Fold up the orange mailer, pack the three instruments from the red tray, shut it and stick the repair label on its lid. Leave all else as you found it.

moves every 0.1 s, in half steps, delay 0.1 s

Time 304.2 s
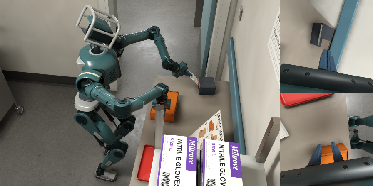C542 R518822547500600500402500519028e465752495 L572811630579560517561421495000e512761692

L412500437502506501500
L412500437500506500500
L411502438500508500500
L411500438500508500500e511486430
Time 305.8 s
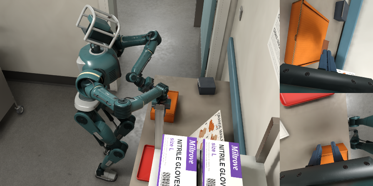C542 R518822547500600500402500519028e465752495 L517811591580560505560421486000e510742642

R523504530500502500500 L522544503500504500500
R545508559500502500496 L509536501
R554512574500502500496 L502530501
R554510577 L496530502
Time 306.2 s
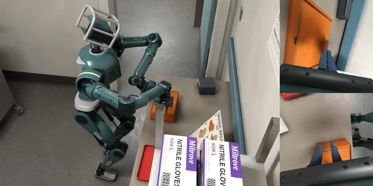C542 R524823555499600500402499520020e471753500 L521820591580560503559421484000e511746643

R554510577500502500496 L492530502
R555510575 L486534503
R550516577499502497496 L485534504
R541520575 L485534504
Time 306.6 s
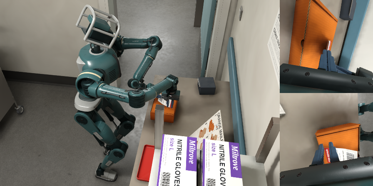C542 R536826573499600500402499522012e485756520 L518827592580560503560421484000e512752640

R515536575501500498497 L491532503
R490548565500500500500e518518545 L494528501
R483544539500500500497 L497518501
R493528514 L497506501500500500510
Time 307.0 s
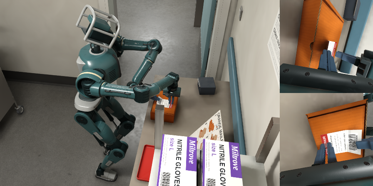C542 R536833586499600500402499522003e489760529 L517832592580560503559421484000e512755638

R499520502
R500516500 L500500500
R500510500
hold
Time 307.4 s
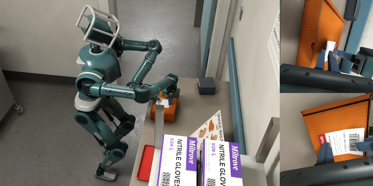C542 R536836586500600500402500522000e490762530 L517833592580560503559421484010e512756638

hold
hold
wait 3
L503500499
hold
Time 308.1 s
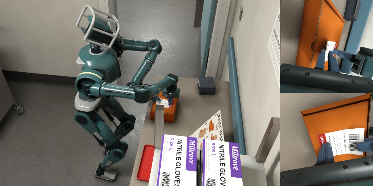C542 R536836586500600500402500522000e490762530 L517833592580560503559421484010e512756638

L503502499
L503502499
hold
L499500502
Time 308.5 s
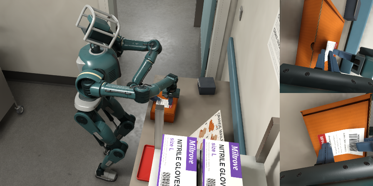C542 R536836586500600500402500522000e490762530 L517833592580560503559421484010e512756638

L491494503
L477486506
L459472511
R498508499 L450464517502502501540
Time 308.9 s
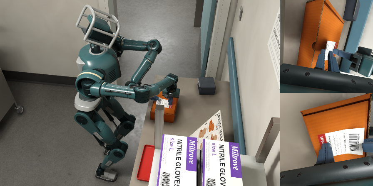C542 R536836586500600500402500522000e490762530 L514831593580560503559421484010e511756638

R498498499 L468466529508512506540
R494488501500500500536 L494474542514522512540
R479482506 L508476549516528516540
R463484509 L510476550516530516532
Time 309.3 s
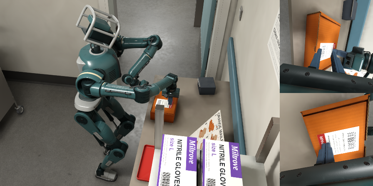C542 R535835587500600500402500522005e490761530 L508824600577564498561426473033e512750642

R456494509 L513480549517530514500
R460504509 L515482549519530515540
R474514507 L521486548518530517540e484452600
R489518502 L524488547516530516540
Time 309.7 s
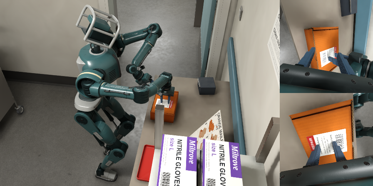C542 R527834589500600500402500522036e488759527 L511820610568573491561438450069e513739661

R497520501 L529492546516530516537
R500514500 L533494544516530516500
R500500500 L536494543516530516500
R497490501 L538496544516530516500e467508596
